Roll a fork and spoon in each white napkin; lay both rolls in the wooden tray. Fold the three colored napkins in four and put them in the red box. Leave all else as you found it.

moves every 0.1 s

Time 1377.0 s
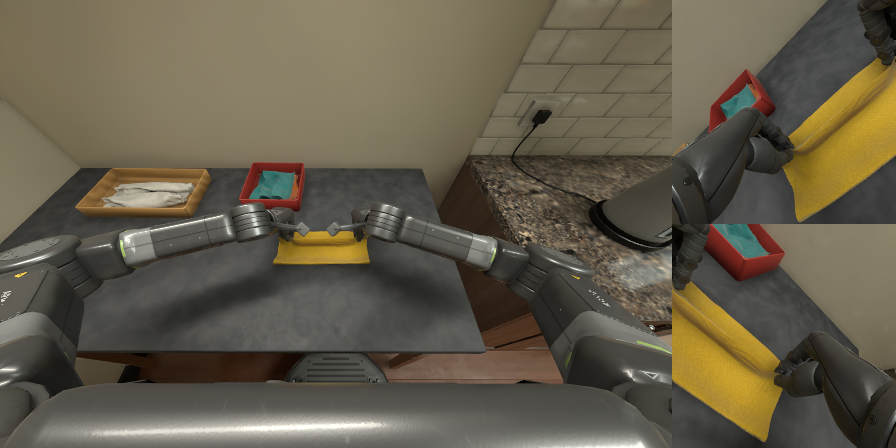C553 R518640344500600500484500599000t515538625i520551626m505551626r488547622l472549609e597596292 L466640343501600500484500401000t514461624i522450626m505450625r488453622l472451609e390582286 E500553

hold
L500499499
hold
R501500499 L501501500
R501503499 L500503499
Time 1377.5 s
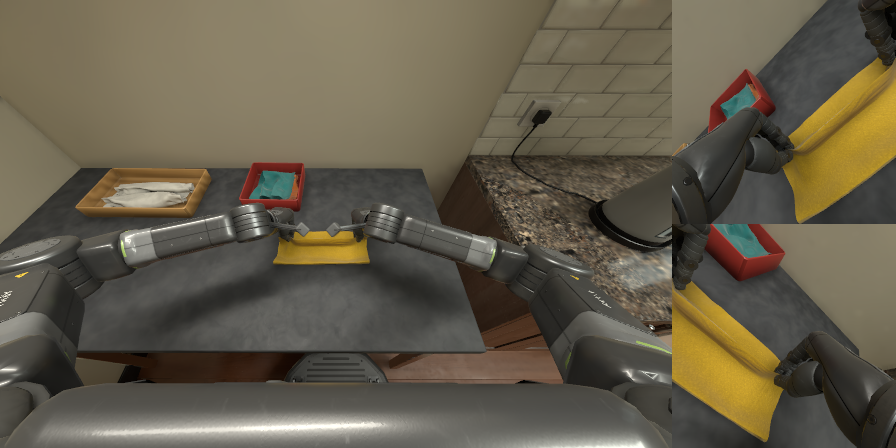C553 R518641344500600500484500599000t515538625i520551626m505551626r488547622l472549609e597596292 L466641344501600500484500401000t514461624i522450626m505450625r488453622l472451609e390582286 E500553

R501505499 L500505499
R501506499 L500505499
R500504499 L500504499
R500502499
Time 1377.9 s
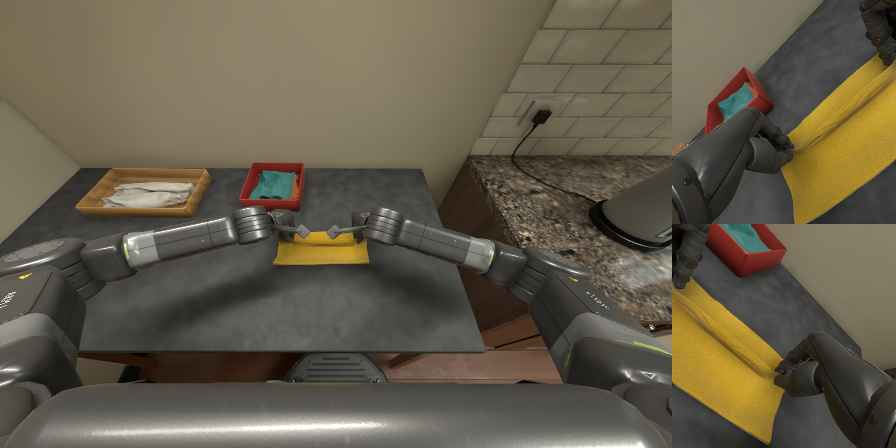C553 R518643344500600500484500599000t515538625i520551626m505551626r488547622l472549609e597597291 L466643344501600500484500401000t514461624i522450626m505450625r488453622l472451609e391583286 E500553

hold
L500499499
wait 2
Rt505538481l500501500 Lt505466483
Rt503527488i500488495m499497497r499506501l499506501 Lt504477489i498511495m499503497r499494501l499494501
Rt501504497i501506500m499510500r499514501l499515501 Lt502499498i499491501m499489500r499486501l499484501
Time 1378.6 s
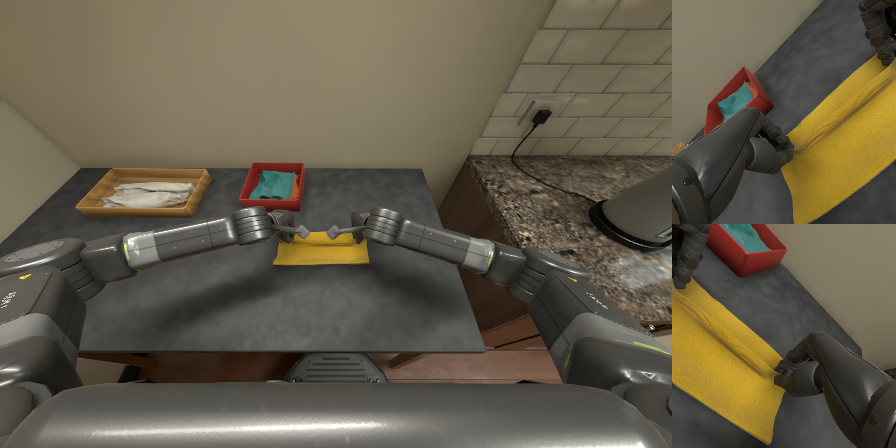C553 R518643344500600500484500599000t515539625i522552626m504552625r487550622l471552610e597597291 L466643344501600500484500401000t514460624i521449626m504448625r487450622l471448610e391584286 E500553

Rt500487499i500517500m499515499r499524502l500521500 Lt501515500i500481500m500486500r499479500l500477500
Rt500482500i499519500m500514500r500516499 Lt501519501i500481500m500482500r500485500l501484499
Rt500483501i499515499m500512500r501510498 Li500486499m500488500r501491499
Rt500493500i500506499l501505500 Li500495499r501495500l501496500
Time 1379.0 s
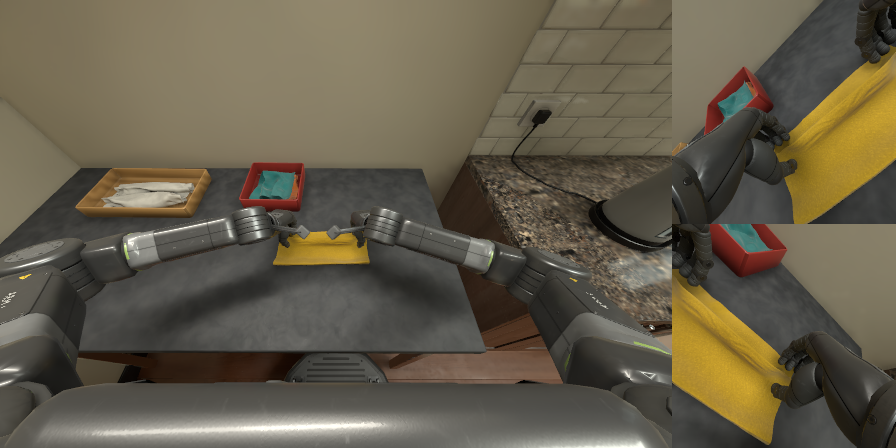C553 R518643344500600500484500599030t515524624i521570626m504568625r487569622l472571609e597597291 L466643344500600500484500401031t515476624i521430626m504430625r487432622l472429609e391584286 E500553

Ri500501499m500503500l501503500 Lt500502500
Ri500499500 Lr500498500
hold
Lt500499500
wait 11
R500493499 L501494498
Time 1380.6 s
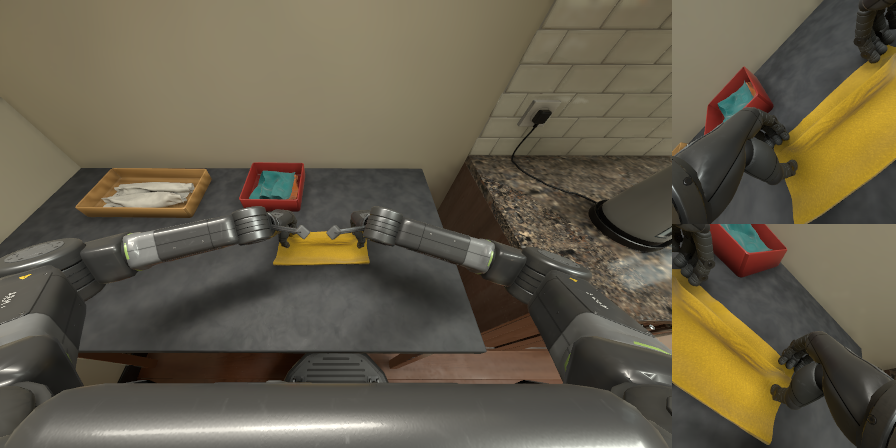C553 R518643344500600500484500599034t515522624i521571625m504571625r488571621l473574609e597597291 L466643344501600500484500401034t515477624i521429625m504429625r487429622l473426610e391584286 E500553

R500488499 L501488498
R500482499 L500482499
R501480499 L500480499
R501478499 L500479500
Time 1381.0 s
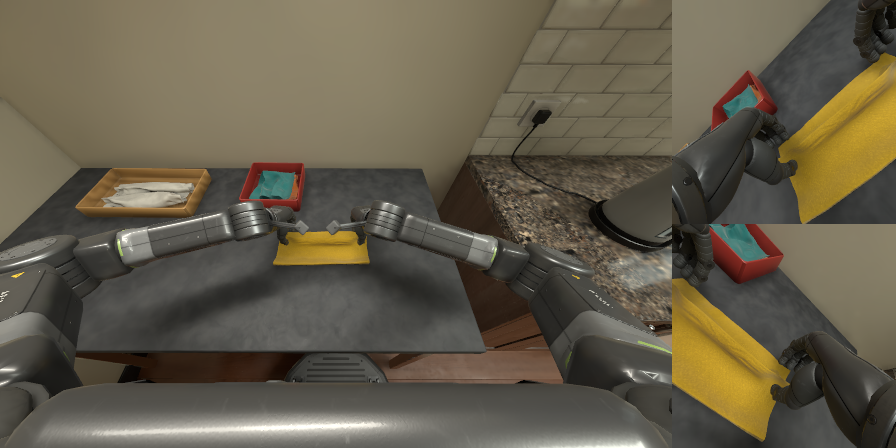C553 R518638344500600500484500599034t515522624i521571625m504571625r488571621l473574609e597596292 L466638344500600500485500401034t515477624i521429625m504429625r487429622l473426610e390581286 E500553

R500478499e501489507 L501479499e498488505
R500480499 L500481499e498489504
R500484499 L501483499
R500490498 L501489499
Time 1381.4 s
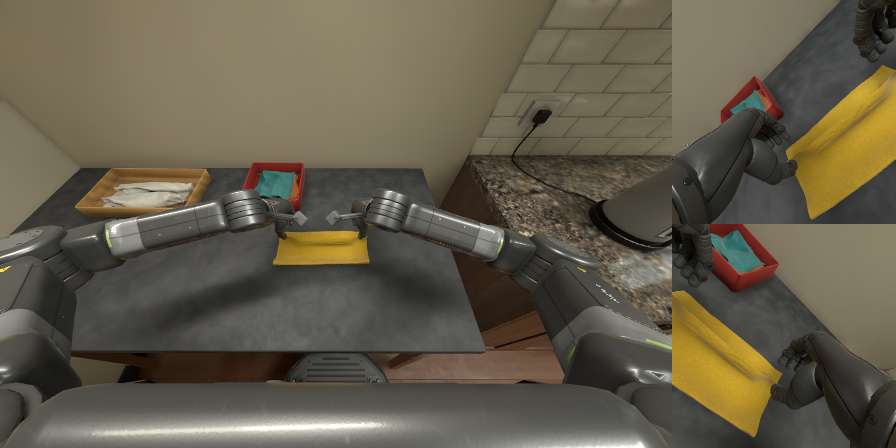C553 R518631344500600500484500599034t515522624i521571625m504571625r488571621l473574609e597592294 L466631344501600500484500401034t515477624i521429625m504429625r487429622l473426610e389578287 E500553

hold
R501499499
hold
hold
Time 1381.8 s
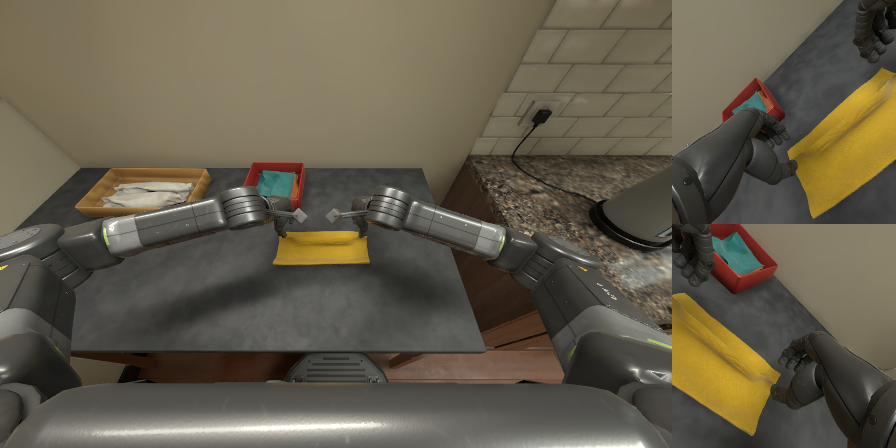C553 R518629344500600500484500599034t515522624i521571625m504571625r488571621l473574609e597592295 L466629344500600500484500401034t515477624i521429625m504429625r487429622l473426610e389577288 E500553

R506495498 L502498499500504500500t500506500i500494500m500494500r500494500l500494500
R512490496 L504497498500508500500
R516487496 L505496498500510500500t500505500r500495500
R517486496 L506496497500511500500
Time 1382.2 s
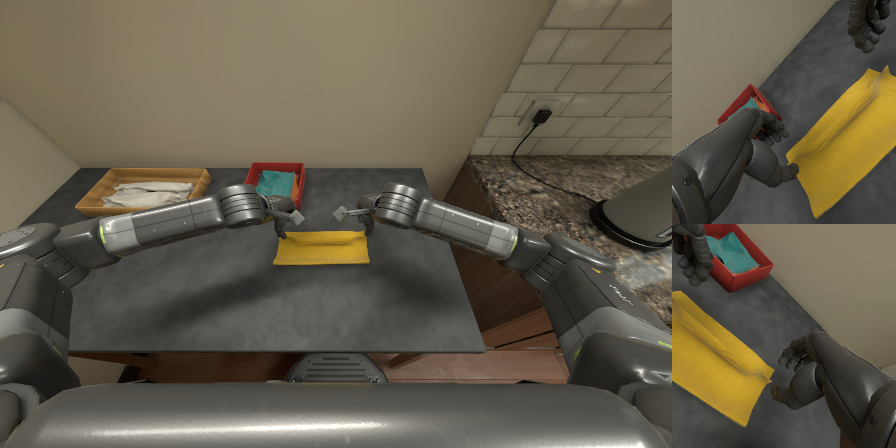C553 R523626343500600500484500599034t515522624i521571625m504571625r488571621l473574609e601590293 L468629343500600500474500403045t515483624i521423625m504423625r487423622l472420610e388576287 E500553

R518486496 L507496497500512500500
R519486495500501500500 L507496498500513500500
R519486495 L508496498500513500500
R519485495 L508497497500514500500
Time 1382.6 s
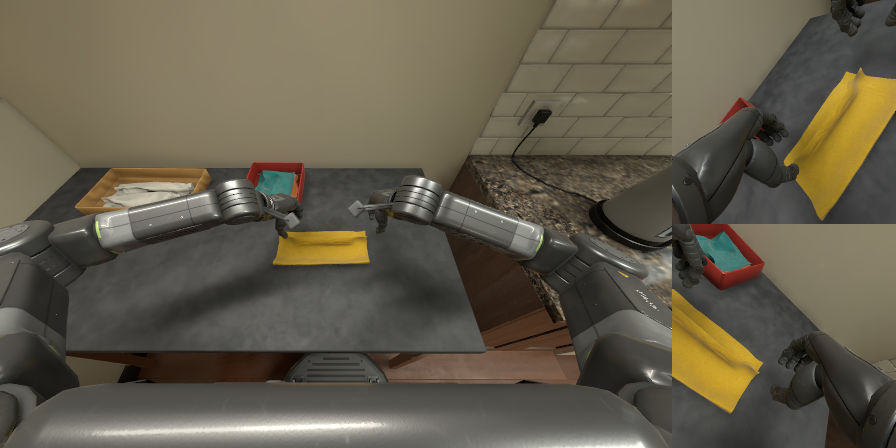C553 R530621341500600500485500599034t515522624i521571625m504571625r488571621l473574609e607587291 L470628343500600499458499409045t515483624i521423625m504423625r487422622l472420610e388575287 E500553

R520485494 L509497497501515500500
R522485494 L509497497501516500500
R522486493 L510497497500517500500
R522487494500501500500e518486488 L511498497500517500500
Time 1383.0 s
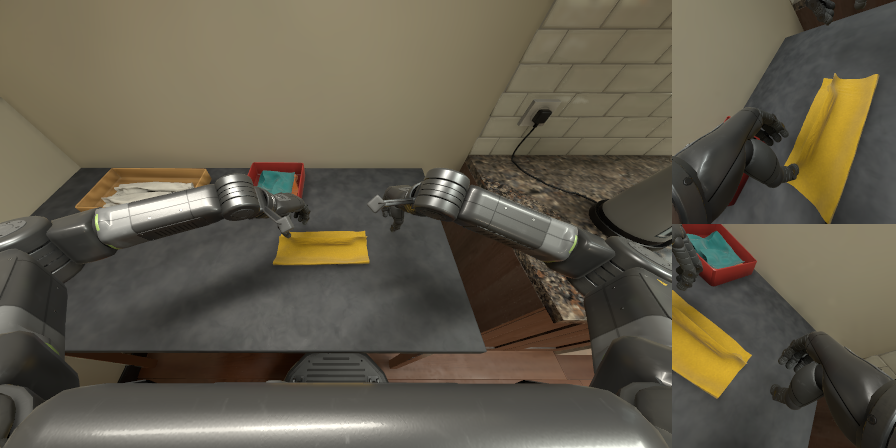C553 R538615339500600500485500599034t515522624i521571625m504571625r488571621l473574609e613583286 L474627342500600500439500421045t515483624i521423625m504423625r487422622l472420610e388573288 E500553

R522488494 L512498497500518499500
R522489494 L512499497500519499500e505493507
R520489494 L513499496500519500500e505493508
R518490494 L515500496500519500500
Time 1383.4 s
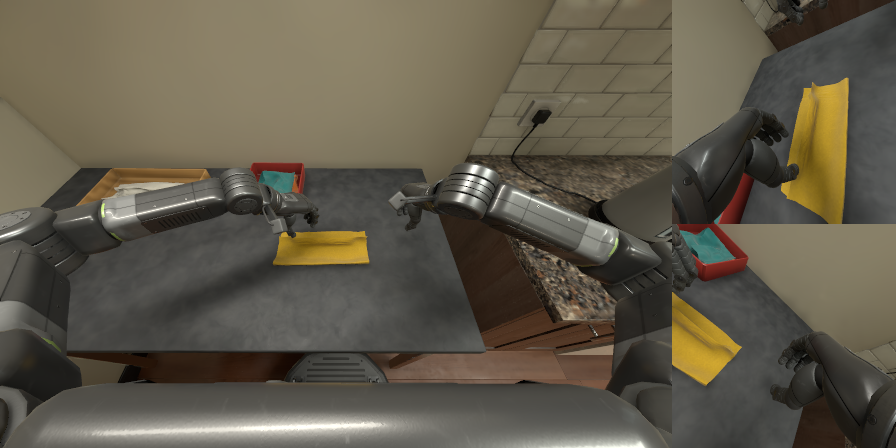C553 R546612338500600500486500599034t515522624i521571625m504571625r488571621l473574609e620578281 L479627341500600500421500439045t515483624i521423625m504423625r487422622l472420610e389571291 E500553

R517490493 L517501496500519500500
R516490494 L517502497500519500500
R515491494 L517503496501518500500
R515492494 L516504496500518499500
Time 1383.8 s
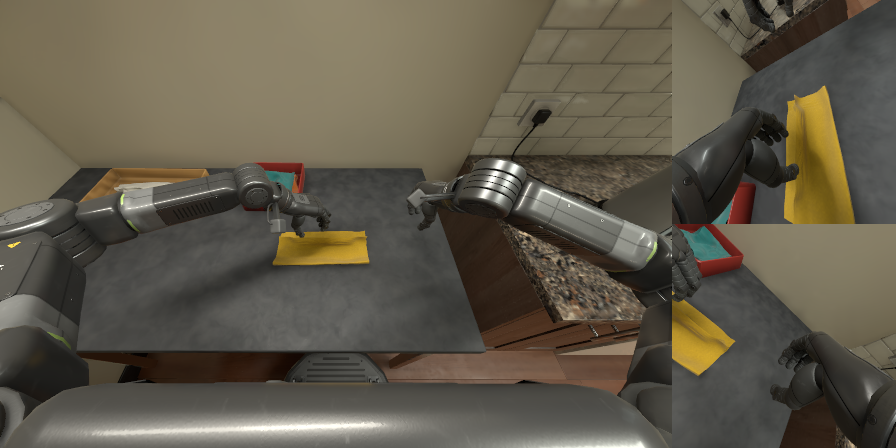C553 R553608335500600500486500599034t515522624i521571625m504571625r488571621l473574609e625575276 L486628340500600500408500461045t515483624i521423625m504423625r487422622l472420610e394571295 E500553

R515493494 L515505496500518499500
R515494495 L512505497500517500500
R515495495 L510505498501516500500
R515496495 L508505498500514500500
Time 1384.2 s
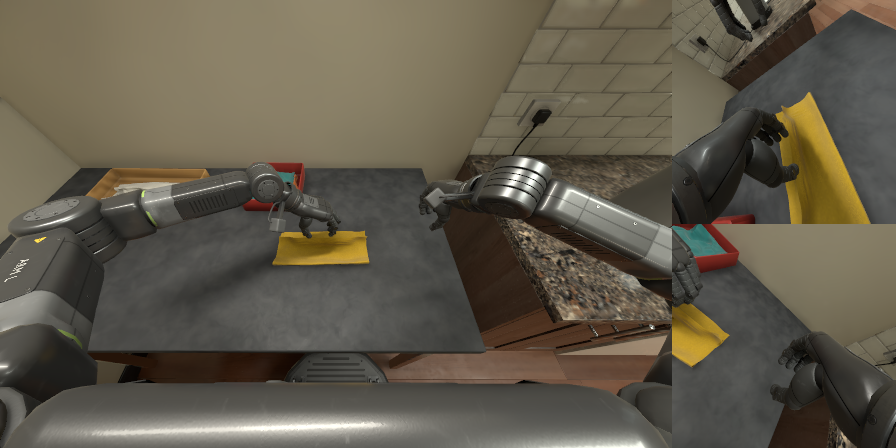C553 R559606334500600500486500599034t515522624i521571625m504571625r488571621l473574609e629571270 L491631339500600500401500483045t515483624i521423625m504423625r487422622l472420610e399573299 E500553

R515497495 L505505498500513500500
R516497495 L503506498500513500500
R517498495 L501507499500510500500
R518498495 L501510499500506500500
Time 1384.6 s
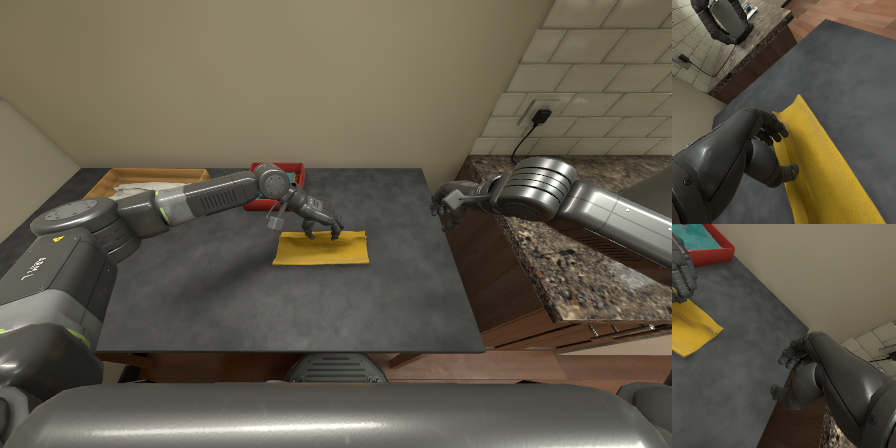C553 R565606332500600500486500599034t515522624i521571625m504571625r488571621l473574609e633568263 L492634339500600499400500498045t515483624i521423625m504423625r487422622l472420610e403575300 E500553

R520499495 L500513499e504504501
R521499495 L499516499e503505500
R515499496 L499511499
L499505499
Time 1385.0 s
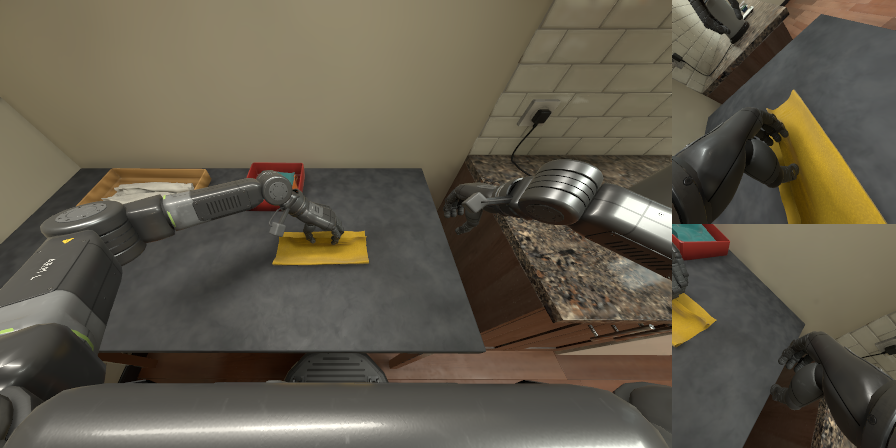C553 R572606331500600500486500599034t515522624i521571625m504571625r488571621l473574609e636563256 L492639339500600499400500499045t515483624i521423625m504423625r487422622l472420610e404577301 E500553

hold
hold
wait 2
R498499499 L498499499
hold
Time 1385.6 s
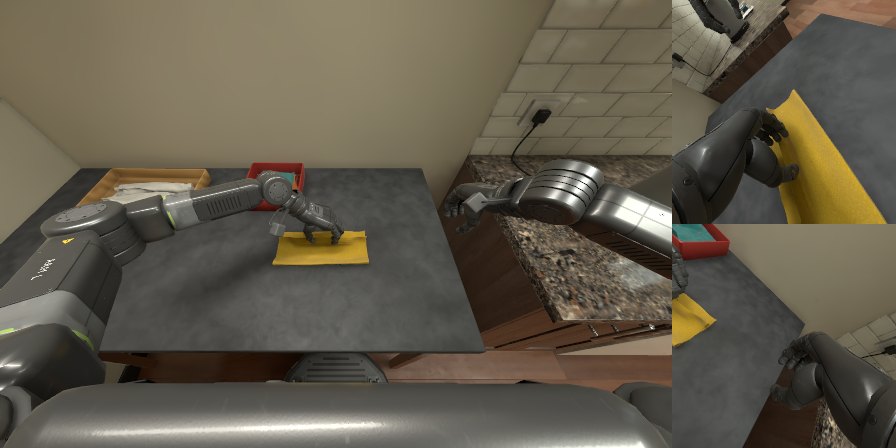C553 R572606331500600500486500599034t515522624i521571625m504571625r488571621l473574609e636563255 L492639339500600500400500499045t515483624i521423625m504423625r487422622l472420610e404578300 E500553

hold
R498498499
hold
hold
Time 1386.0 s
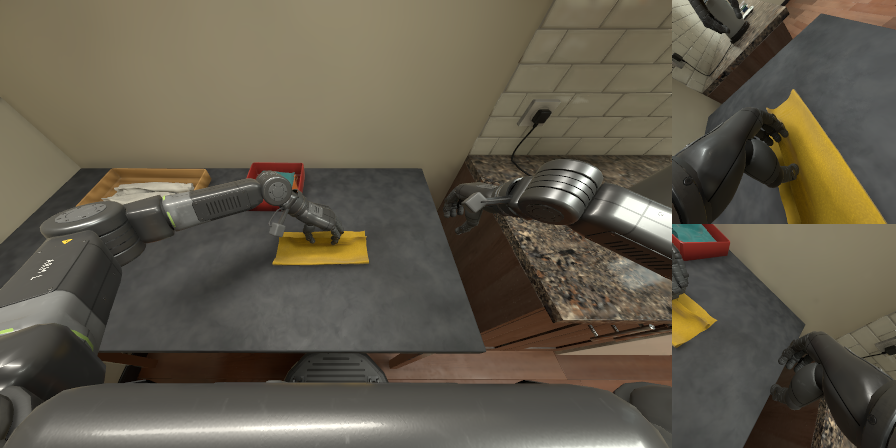C553 R572606331500600500486500599034t515522624i521571625m504571625r488571621l473574609e636563256 L492639339500600499400500499045t515483624i521423625m504423625r487422622l472420610e404578300 E500553

L499502499
L499506498
L499508497
L499508497
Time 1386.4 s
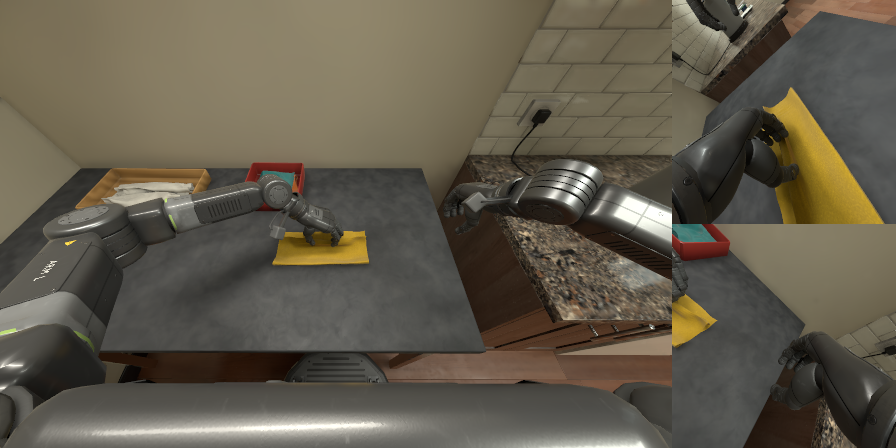C553 R572606331500600500486500599034t515522624i521571625m504571625r488571621l473574609e636563256 L492641339500600499400500499045t515483624i521423625m504423625r487422622l472420610e404579300 E500553

L499508497
L499508497
hold
L499501499
